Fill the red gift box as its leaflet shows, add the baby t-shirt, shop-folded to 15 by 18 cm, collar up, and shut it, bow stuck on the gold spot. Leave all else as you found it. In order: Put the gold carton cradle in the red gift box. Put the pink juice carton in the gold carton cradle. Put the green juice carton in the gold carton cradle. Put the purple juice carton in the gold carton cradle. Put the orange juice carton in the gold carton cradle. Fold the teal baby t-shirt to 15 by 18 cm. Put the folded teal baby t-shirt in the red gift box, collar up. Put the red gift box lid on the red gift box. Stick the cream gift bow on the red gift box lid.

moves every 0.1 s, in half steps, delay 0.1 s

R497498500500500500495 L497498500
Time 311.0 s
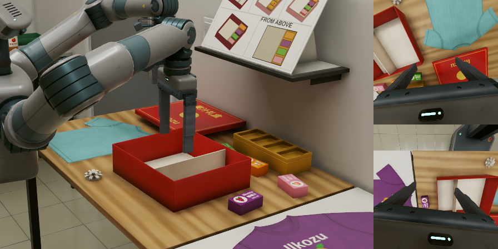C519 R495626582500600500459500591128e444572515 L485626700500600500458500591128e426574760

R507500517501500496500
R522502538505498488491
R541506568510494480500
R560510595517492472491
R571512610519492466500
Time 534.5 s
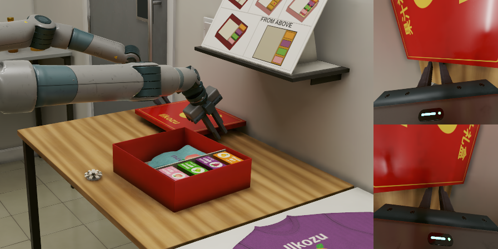C519 R535671716547582533570443543021e471597617 L486672791550582528432557454021e375589747

L502498489
R494496500
L504496490
R494498500
R493498502
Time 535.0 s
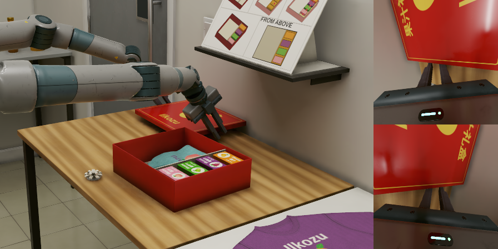C519 R534671717547582533570443543021e470597617 L487672790550582529432557454021e375589747

L501496490
hold
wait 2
R493494499 L502492491
R493488499 L502488491
R493482499 L502482491
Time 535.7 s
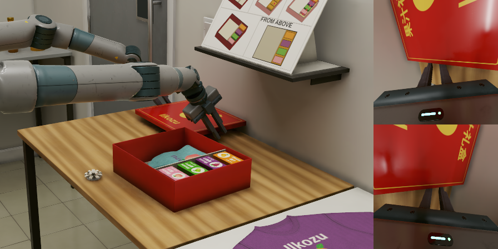C519 R534671717547582533570443543021e470597617 L487671790550582529432557454021e375589747

R493476499 L501476490
R490474499 L498472490
R489472498 L496472489
R487474497 L495476488
R487478497 L495480488
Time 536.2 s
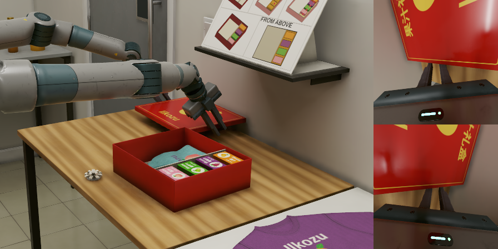C519 R534668717547582533570443543021e471595616 L487668790550582529432557455021e374587748

R490486496
hold
L501494490
hold
hold
R486490495 L493490486
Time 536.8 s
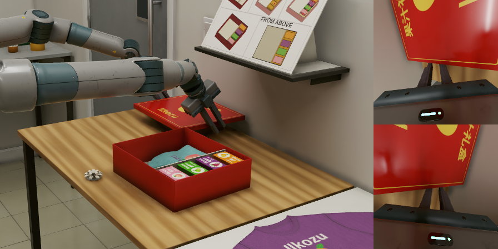C519 R533666716547582533570443543021e472593615 L486666789550582529432557454021e373585749

R477486490 L485486481e495486503
R465478482501500498500 L471478475e482474511
R456474477 L464472468
R452472473 L459472464
R452470473 L458470466
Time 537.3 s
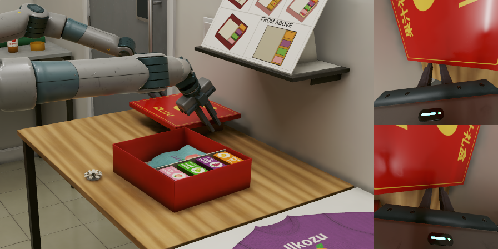C519 R527662713547582533569442543021e477588608 L480662786550582529432558455021e366579752

R454468473 L459470464
R454470473 L461468463
R454468470 L459468462
R454464470 L461464460
R454462468 L462462459
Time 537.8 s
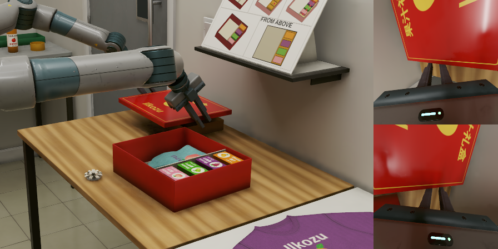C519 R518656707547581533569442543021e481582601 L471657779550582529432557455021e356573755

R457460467 L462462459
R458464466 L463462457e472472505
R459464464 L466464457498498499500
R462468464 L467466455
R465470464 L470472455
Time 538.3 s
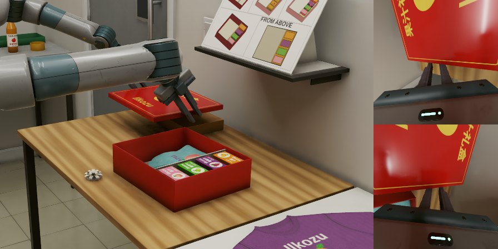C519 R510649699547582533569442543021e483576593 L463650772550582529432558454021e348567757

R468476464e507478474 L473476455
R471482464 L477482453
R475488459 L480486450
R477488456 L482488447
R481488452502498501500 L485490441
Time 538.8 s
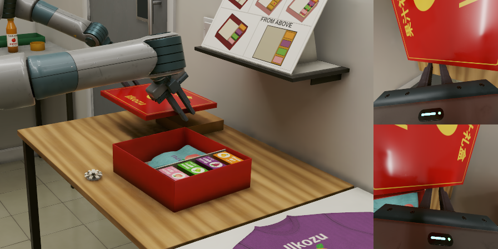C519 R505647692547582533569442543021e485572587 L458647764550582529432558454021e344565758

R482490447 L486490437500498500500
R485492444 L489490434
R488492441 L493490432e521486492
R491492441 L494490431
R492492440500500500500 L495492429
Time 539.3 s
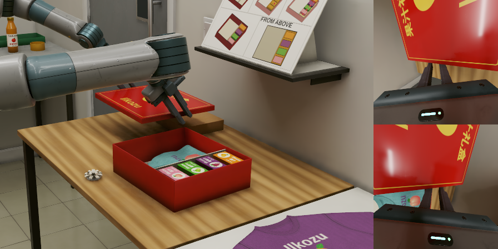C519 R503645680547582534569442544021e488571577 L455645753550582530433558454021e344564758

R495492439 L498492429
R497494439 L501494429499498502500
R500494439e505494446 L504494429
R502496440e504494447 L505494430498498499500
R503496445500498500500 L507496434498498499500
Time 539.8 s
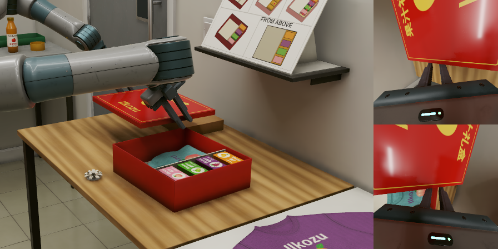C519 R503644666547582534569442544021e489569562 L455644738549582530433557453021e350561755

R505496446 L509496436
R506496447 L510496437
R508496446 L511496435e547492480
R508496446 L513496437
R509496444 L513496434500498500500
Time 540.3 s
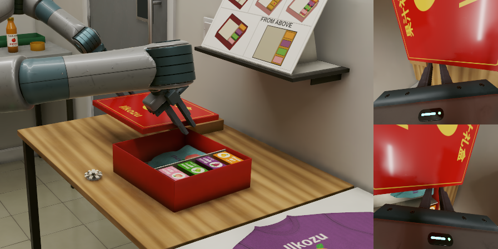C519 R505644654546582535568442545021e490570549 L457645726549582530433557453021e359560752

R510498443 L514496435
R512498444 L516498434
R512498444e492500445 L516498434
R512498444500500500500 L516498434
R512498444 L514498435e556498467
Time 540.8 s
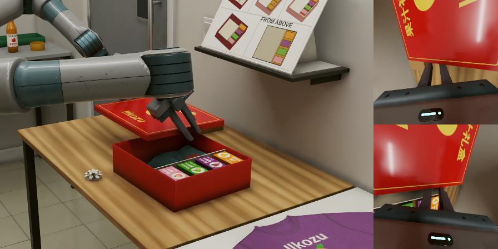C519 R509645643546582535568442545021e489571538 L459645714548582530433557452021e367560748

R512498447 L516500437498498499500e554494465
R515498447502500501500 L517500438e554496465
R514498448 L517500438
R515498449 L517498441
R514498451500500500500 L516498442
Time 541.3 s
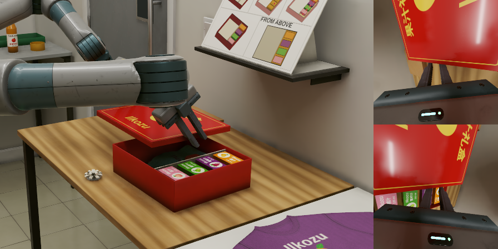C519 R512645631546582535568442545021e486571525 L463645702548582530433557452021e377558742

R514498454 L518498446
R514498457 L516498448
R514498459500500500500 L518500449
R515498462 L518500452498498499500
R515498462 L517500454
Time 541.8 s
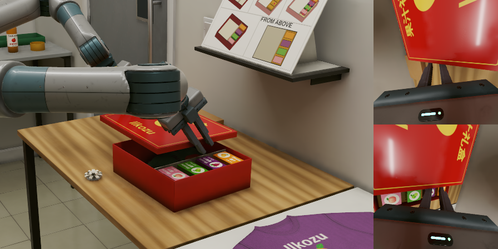C519 R517645620545582535568443546021e482573514 L467645691548582531434557452021e386559735

R513498464 L518500455e539500462
R513498464500500500500e485500471 L517500456e536502465
R513500467 L517500456e536500462
R513500467 L516500458e533508468
R512502468 L516502461e533506465
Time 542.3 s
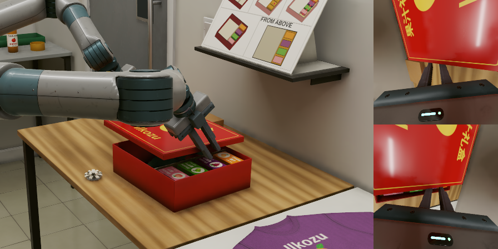C519 R521646612545582535568443546021e479574506 L471646683548582531434557451021e393559728

R514500469 L516502461e532510467
R512500471 L516502461500498500500
R512500471500500500500 L515502462
R512500474 L515502465
R510500480 L514502469
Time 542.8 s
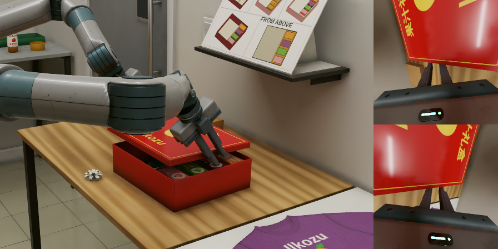C519 R524647605545582535568443546021e475576500 L474647675548582531434557451021e399560722

R505500486501500498500 L510500477
R501498493 L506498484
hold
R496496502500500500500
hold
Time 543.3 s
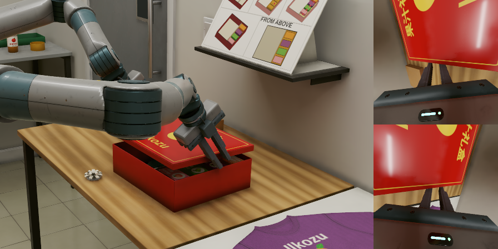C519 R526648602545582536567442546021e474577497 L476648672548582531434557451021e402561719

hold
R496498505 L500500497
R496500507 L501504498500498497500
R496502507501500498500 L501508498
R496506507 L501510498498500496500
R496508507 L501510498
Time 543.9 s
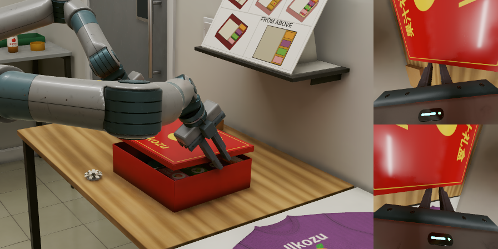C519 R527648602545582536567443547021e474577497 L476649672548582532434557451021e403562718

R495510506501500498500 L500510497
R496510505 L500510497
R495510503 L500512497
R496510505 L500512497
R495510506 L500512497
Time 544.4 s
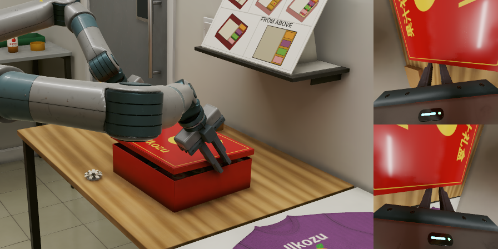C519 R527651602546581536567442547021e474579497 L476652672549581531435558451021e403565719

R495508506 L500510497
R493506505
L500502494
hold
hold
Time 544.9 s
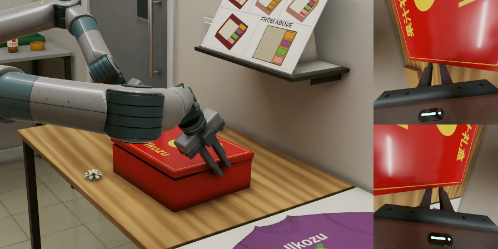C519 R527654602546581536567442547021e474579498 L476654673549582531435558451021e403566719

hold
R495498506 L500498497
L500500497
R495502506 L500502497500498497500
R495502503 L501502496
R495506503501500498500 L500504494
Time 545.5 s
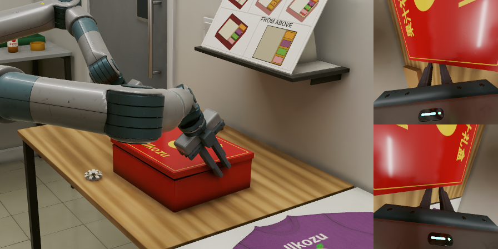C519 R527654602546581536567442547021e474580498 L476655673549581532435558451021e403567719

R495506503 L501506496
R493506505 L500506497
R495504506 L500506497501500498500
R495504506 L500504497
R495502506 L500502497
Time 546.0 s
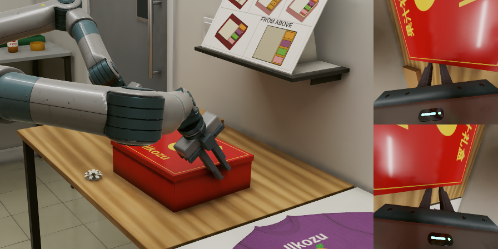C519 R527656602546581537566441546021e474580498 L476657673550581532436559451021e404568719

R493500505 L498500496
hold
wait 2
R493498505501502498500
R493498505503502497500 L498500496500500497500
R493500505 L498502496
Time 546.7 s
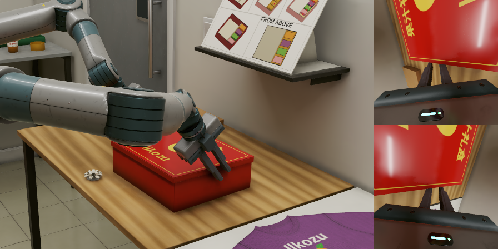C519 R527657602547581536566441546021e474581498 L476657673550580532436559452021e404568718

R495500506503500497500
R495502506 L500504497500498497500
R495504506e505496507 L500504497
R493506505 L500506497
R493506505 L500506497
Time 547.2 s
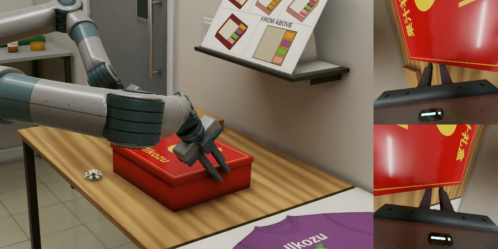C519 R527658602548579537565439545021e474582497 L476658673551580533437560452021e405569718

R493504505 L500506497
R495502506
R495502506 L501502496
L501502496500500500500
L501502496
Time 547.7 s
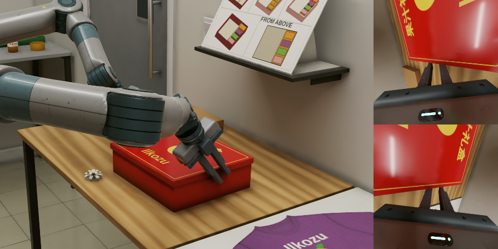C519 R527659602548579537565439546021e475581498 L476659673551580533437561452021e405570718

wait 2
R497500503 L497502500
R501500498 L496500505
R502498494 L493498508
R504492490499502502500 L489492509499498502500
R498476487494500510500 L485476505493500508500e487478512
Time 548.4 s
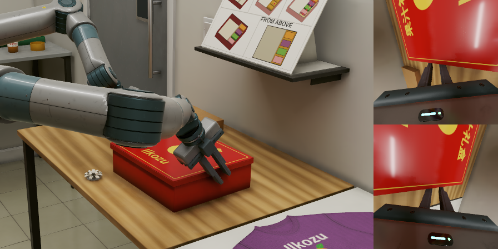C519 R527659602548579538565439545021e474581497 L476660673551580533436560452021e404570719

R492462488487500518500 L482462500487500518500e481466515
R488452489482500524500 L484452497483502525500e480460514
R485452492479500527500 L487450494482502530500e482464511
R484452497478500528500 L491450492482502530500e489470504
R483454498478500526500 L495454488484500531500e498476493
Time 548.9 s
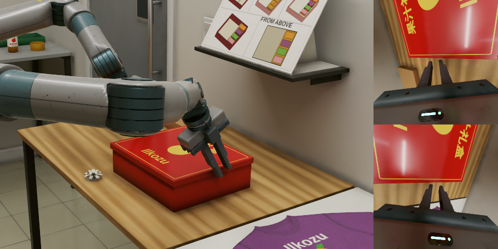C519 R526651599535589528573455551021e476574502 L473651673538589524428545447021e400562722

R482460503476498524500 L496460483485500529500e506486487
R482468505476498524500 L499468480485500529500e513496482
R482480511477500523500 L501480477483500528500e517508480
R481492515479500524500 L504492477482500527500
R479500521480500525500 L510502474482500527500
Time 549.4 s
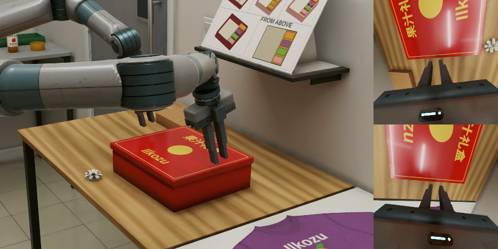C519 R523645600518598513579478557021e481567514 L473645669518598513421522443021e402561719

R478506526480500525500 L515508474482500527500
R479510527483500522500 L517510475484500521500
R482510524487500518500 L514512478487500515500
R487506515 L508508488492500509500
L501502493
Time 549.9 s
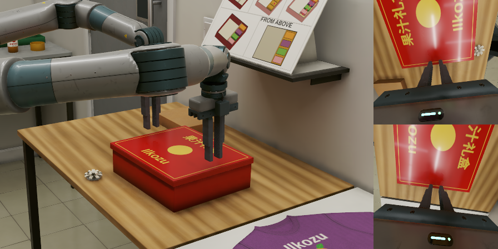C519 R520647605502600501581498559021e485566526 L477646665502600502419502442021e407566714

hold
hold
hold
hold
hold
R497498503 L497500503
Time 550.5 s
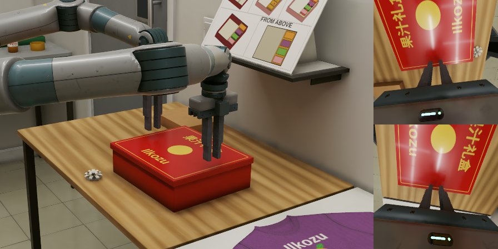C519 R519647606500600500581500559021e486566528 L477647664500600500419500442021e408568713

R498498506 L498500506
hold
R496498505 L498498506
hold
hold
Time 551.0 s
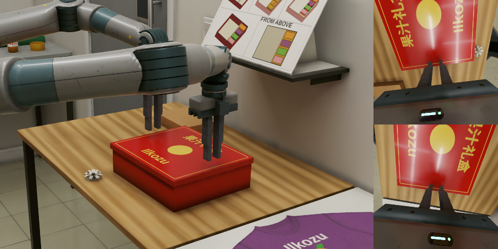C519 R519647606500600500581500559021e486566529 L477647664500600500419500442021e408568713

hold
R497502500 L497504500
R497508500 L497510500
R497514500e504502511 L497516500
R497518500 L497518500
R497518500 L497518500
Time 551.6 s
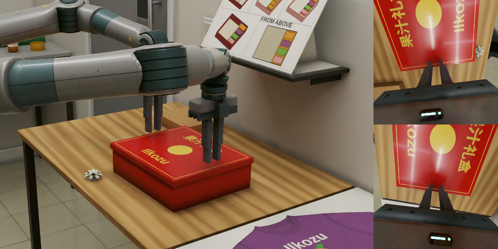C519 R519649606500600500581500559021e486566529 L477649664500600500419500442021e408569713

R497516500 L496518502
R497512500 L497516500
R497510500 L497512500
R497506500 L497508500
R497504500
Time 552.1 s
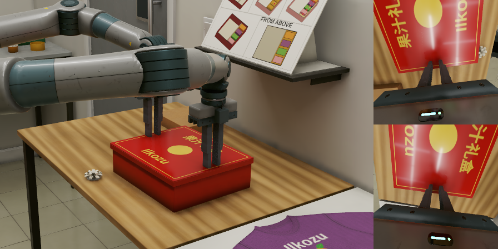C519 R519653606500600500581500559021e486567529 L477653664500600500419500442021e409571713

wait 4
R497502500 L497506500
R497504500 L497508500
R497506500 L497510500
R497508500 L497512500
R499510502 L497514500
R499512502 L497516500
